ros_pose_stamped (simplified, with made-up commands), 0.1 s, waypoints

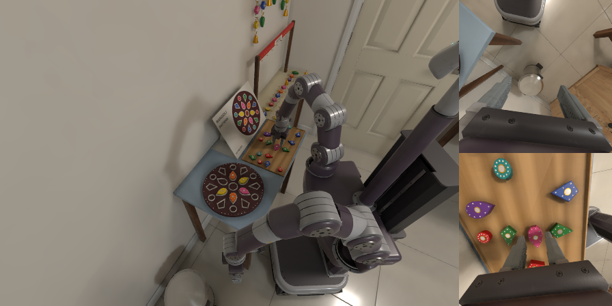R 185 -494 48, 1 0 -100, -86 51 -1, 39. L 466 195 134, 0 0 -100, 0 100 0, 94. Base. Camera 455 405 1030, 2 -65 -76, -100 2 -5
right_pose: {position: {x: 0.1849, y: -0.4944, z: 0.0477}, orientation: {x: -0.493, y: 0.870, z: -0.004, w: 0.002}}
right_gripper: {position: 0.0387}
left_pose: {position: {x: 0.4664, y: 0.1945, z: 0.1339}, orientation: {x: 0.000, y: -1.000, z: -0.001, w: 0.001}}
left_gripper: {position: 0.0940}
base: {forward: 0.0000, left: 0.0000, turn_left: 0.000}

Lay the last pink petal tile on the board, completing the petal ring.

right_pose: {position: {x: 0.1861, y: -0.4937, z: 0.0262}, orientation: {x: -0.493, y: 0.870, z: -0.004, w: 0.002}}
left_pose: {position: {x: 0.4668, y: 0.1949, z: 0.1336}, orientation: {x: 0.000, y: -1.000, z: 0.000, w: 0.001}}
base: {forward: 0.0004, left: 0.0002, turn_left: 0.001}
